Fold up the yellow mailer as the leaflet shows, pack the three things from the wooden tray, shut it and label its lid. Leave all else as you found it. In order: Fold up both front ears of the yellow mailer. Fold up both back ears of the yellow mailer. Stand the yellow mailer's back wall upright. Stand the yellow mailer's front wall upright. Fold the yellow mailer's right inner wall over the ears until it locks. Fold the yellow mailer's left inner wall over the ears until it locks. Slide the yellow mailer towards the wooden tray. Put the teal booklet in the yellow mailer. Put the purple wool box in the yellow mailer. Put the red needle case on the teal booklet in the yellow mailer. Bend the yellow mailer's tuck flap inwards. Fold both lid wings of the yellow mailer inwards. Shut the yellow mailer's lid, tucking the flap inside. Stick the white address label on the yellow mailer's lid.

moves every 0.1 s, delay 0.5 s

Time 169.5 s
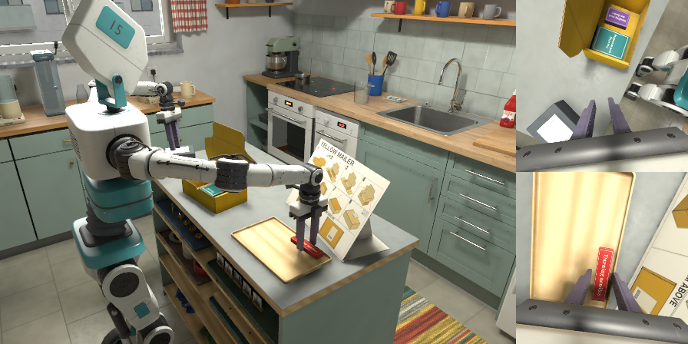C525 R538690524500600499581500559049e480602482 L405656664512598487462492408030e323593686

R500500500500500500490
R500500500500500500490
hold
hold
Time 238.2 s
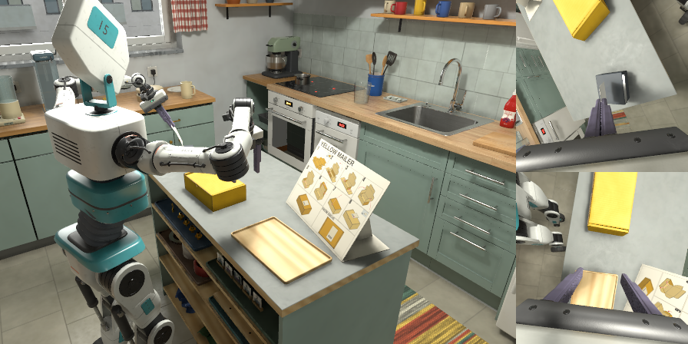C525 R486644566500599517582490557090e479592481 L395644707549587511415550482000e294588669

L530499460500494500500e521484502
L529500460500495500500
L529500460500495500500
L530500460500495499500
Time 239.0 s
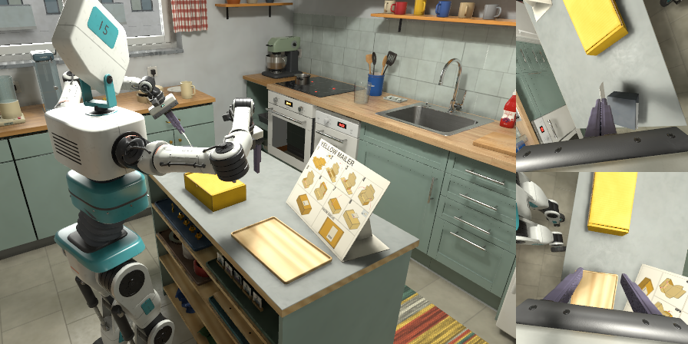C525 R486644566500599517582490557090e479592481 L413644682547587517418550472000e309579670

L530500460500495500500
L530499460500495499500
L529500460500494499500e545489480
L529500460500494500500e545490476
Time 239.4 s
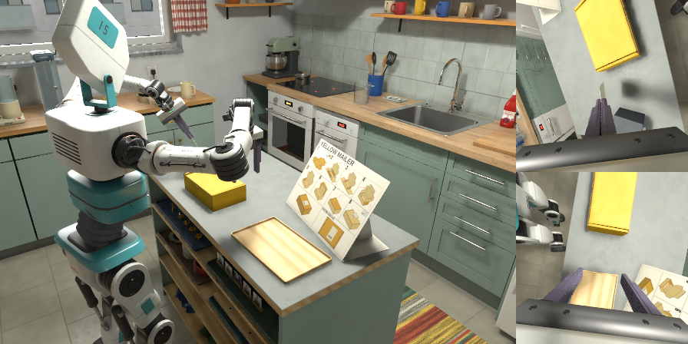C525 R486644566500599517582490557090e479592481 L426644665545587521421550465000e326572668

L529499460500495500500e544493474
L530499460499495499500e542496472
L526505465500496498500
L519514474501497498500
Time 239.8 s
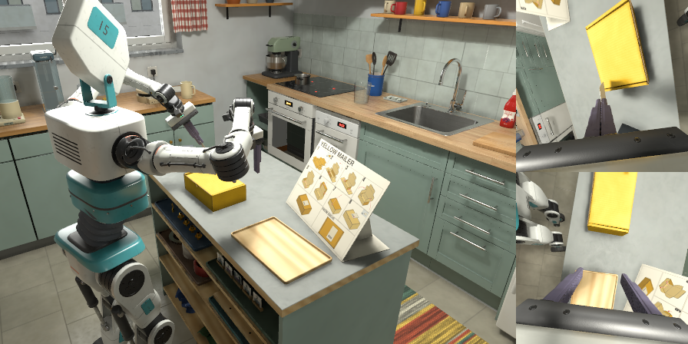C525 R486644566500599517582490557090e479592481 L439644647544587524424550459000e347567661

L512515484501498497500
L506510492501499498500
L503505496
hold
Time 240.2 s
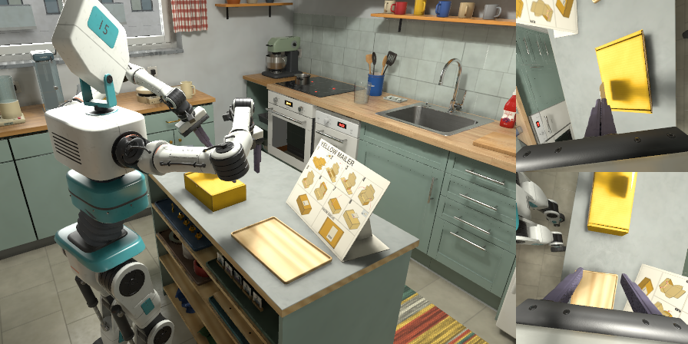C525 R486644566500599517582490557090e479592481 L452644630542587528428550452000e365565649

hold
L500500500
hold
hold
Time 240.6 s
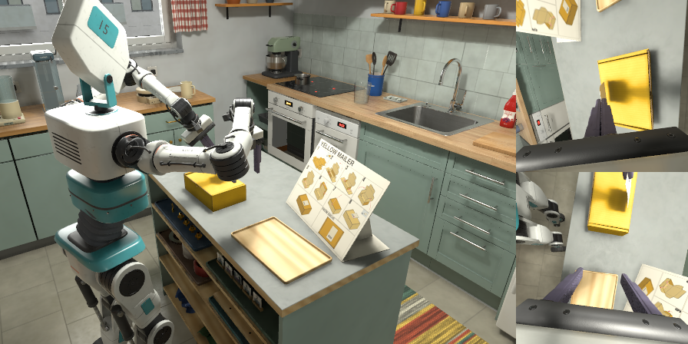C525 R486644566500599517582490557090e479592481 L456650623543585531430553451000e371567645

L498510496501500499500
L495521492
L490525489497500503500
L485525488494500508500
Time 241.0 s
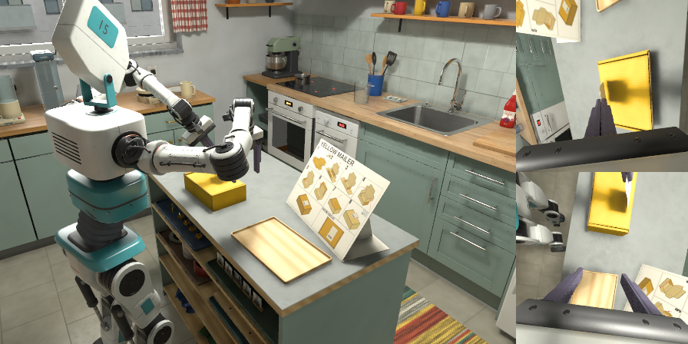C525 R486644566500599517582490557090e479592481 L457650623543585530430553451000e371567645

L485526490492500511500
L489526492492500512500
L493524495492500512500
L496520497492500511500
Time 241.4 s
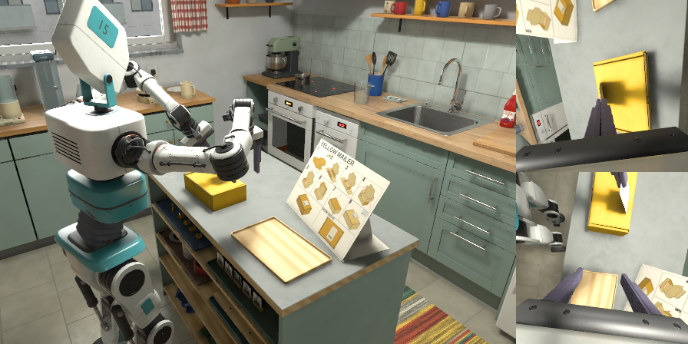C525 R486644566500598517582490557090e479592481 L454657620542586530430552451000e373570645

L499512499495500506500
L500504500499500502516
L500502500500500500500
hold
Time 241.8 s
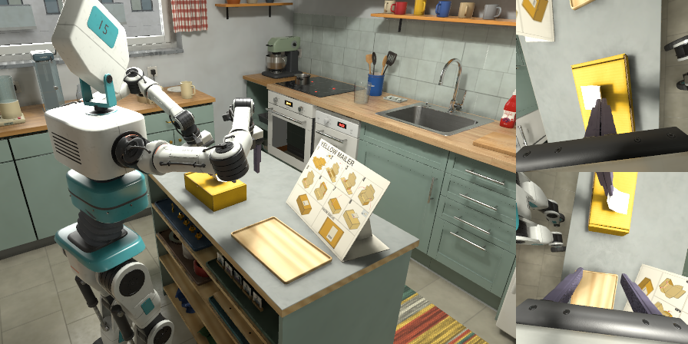C525 R486644566500599517582490557090e479592481 L449668617526595519423533446000e376577646

hold
hold
hold
L501501501499500502500
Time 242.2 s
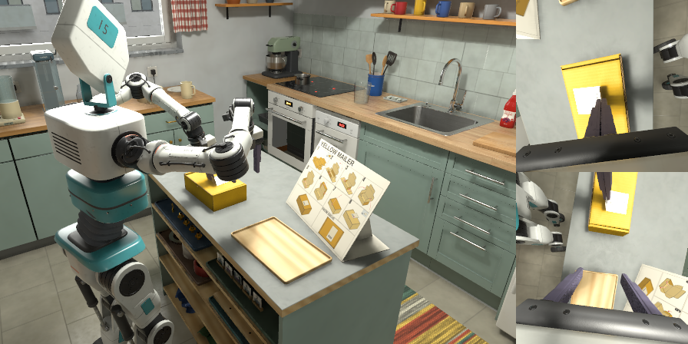C525 R486644566500598517582490557090e479592481 L449671616521597515421526444000e377580647

L503505503494500510500
L504509503488500517500
L503511502486500519500
L500510500488500517500
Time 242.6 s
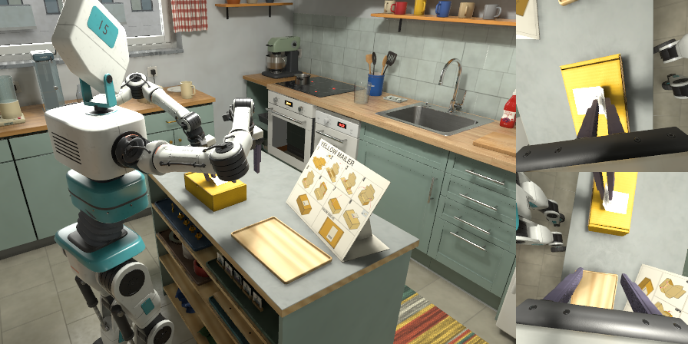C525 R486644566500599517582490557090e479592481 L449671616521597515421526444016e377581647

L499506499493500510500
hold
hold
hold
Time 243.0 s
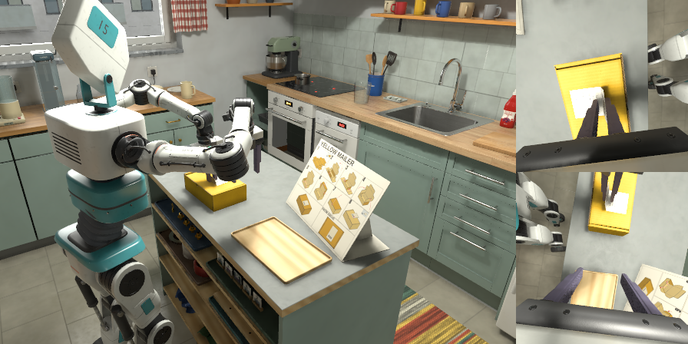C525 R486644566500599517582490557090e479592481 L450674618500600501418500442016e382590644

L496503496500500500523
L491502493500500500540
L488501491500500500540
L489501493500500500540
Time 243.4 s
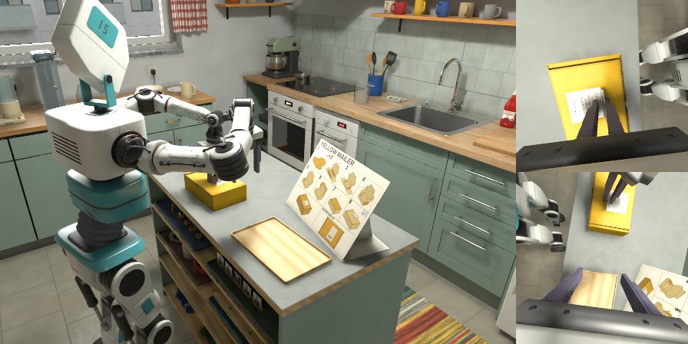C525 R486644566500599517582490557090e479592481 L450675617491599494419489443016e385594641

L493501496500500500540
hold
hold
hold
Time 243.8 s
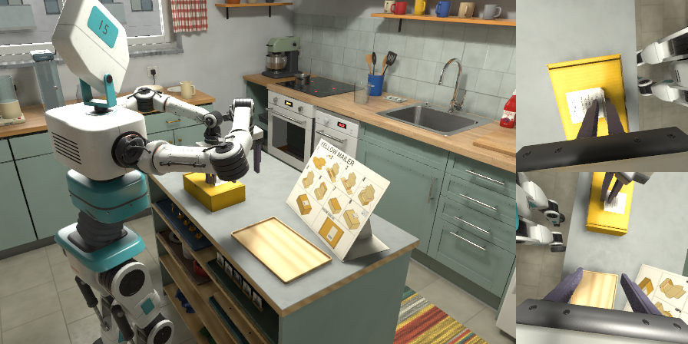C525 R486644566500599517582490557090e479592481 L447675615491599494419490443021e383593643

hold
hold
hold
hold
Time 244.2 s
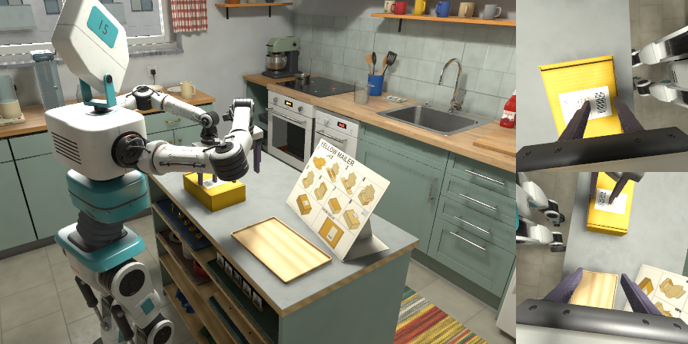C525 R486644566500598517582490557090e479592481 L445674613491599494419490443058e382592644

L502496503
L505489505501499498500
L513490510503499495500
L520496515505500494500
L517503512504500495500
L510508506502500497500
L504511503
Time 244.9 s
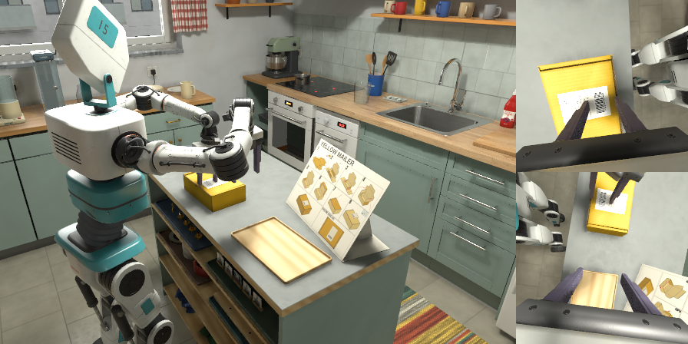C525 R486644566500599517582490557090e479592481 L446673614492599494419490443061e382591644

L501512501501500499500
L500508500
hold
hold
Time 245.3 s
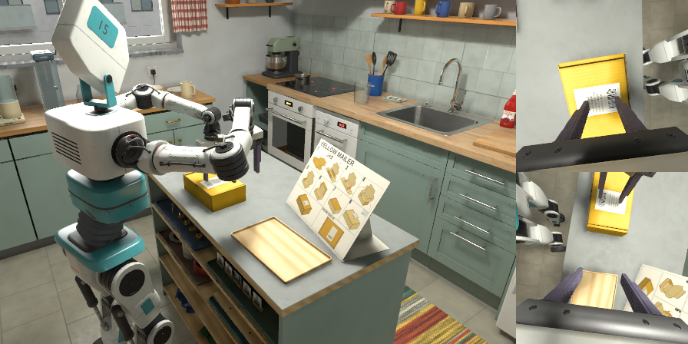C525 R486644566500599517582490557090e479592481 L453672619499600499419499442061e383591643

L500494500
L499483500499500501508
L499467499
L496457497500500500523e495475498
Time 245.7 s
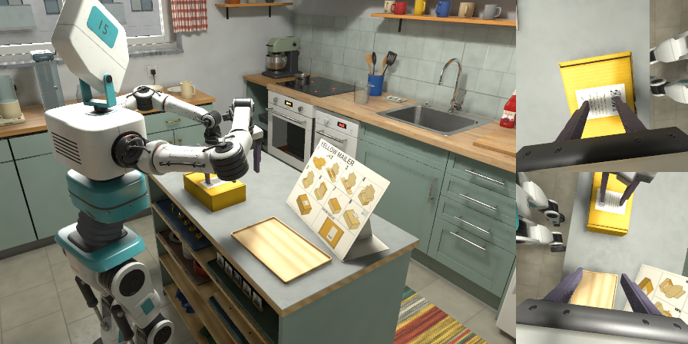C525 R486644566500598517582490557090e479592481 L453675619501600501419501442061e383592643

L489457491e490472501
L481462486500500501518e487474504
L477469483e486477505
L477475483
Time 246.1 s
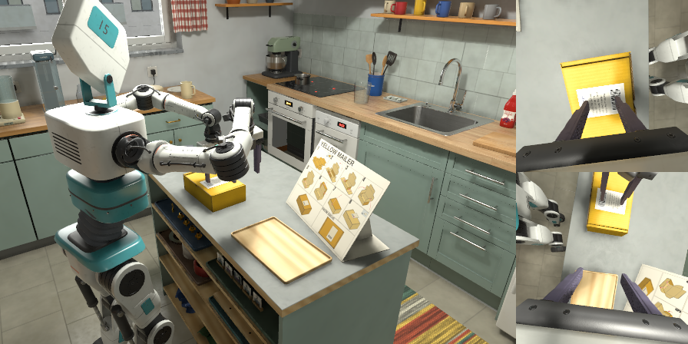C525 R486644566500599517582490557090e479592481 L453670619500600500419500442061e383589643

L484484488
L491492494
L496497498
L499499499
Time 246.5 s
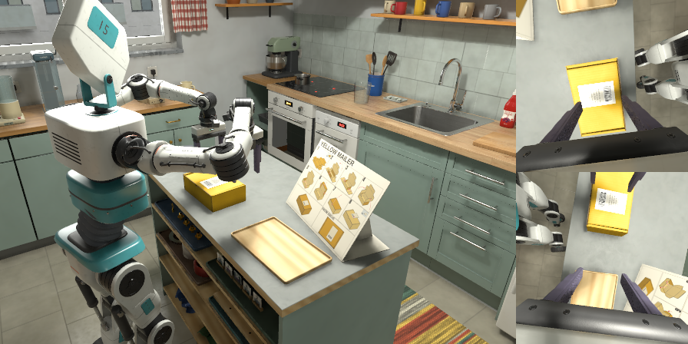C525 R486644566500598517582490557090e479592481 L447652615500600501419501442100e377577644

L500500499
hold
hold
hold
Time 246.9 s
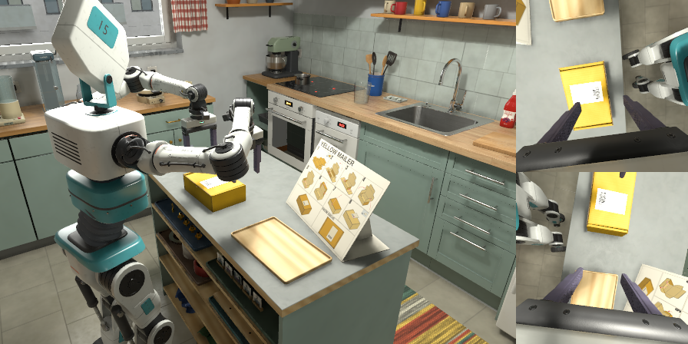C525 R486644566500599517582490557090e479592481 L441646611500600501419500442100e375573645

hold
hold
hold
hold
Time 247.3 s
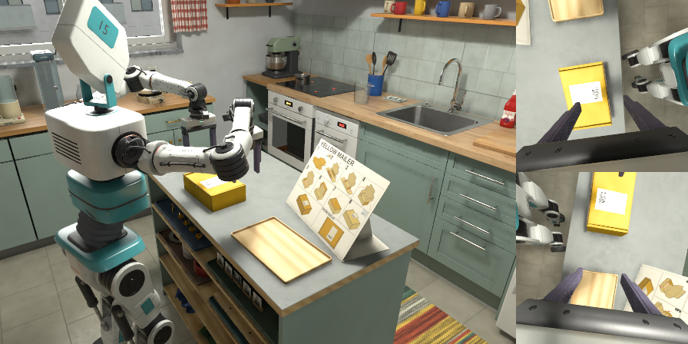C525 R486644566500599517582490557090e479592481 L441646610500600500419500442100e375573645

hold
hold
hold
hold
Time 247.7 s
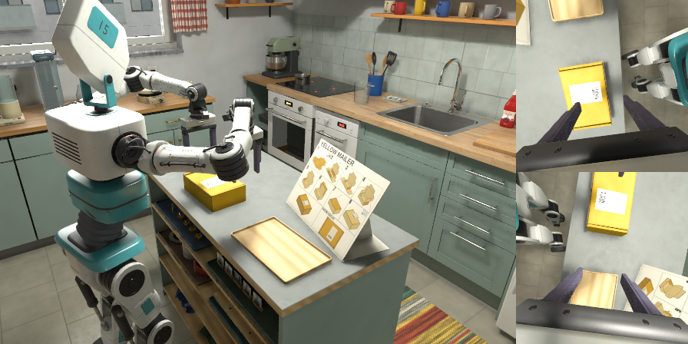C525 R486644566500599517582490557090e479592481 L441646610500600500419500442100e375573645

hold
hold
hold
hold
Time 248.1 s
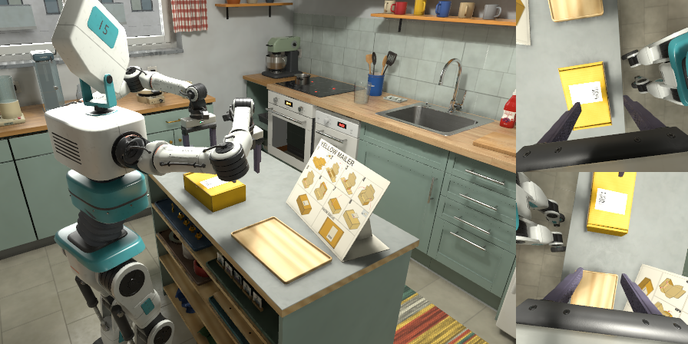C525 R486644566500599517582490557090e479592481 L441646610500600500419500442100e375573645

done
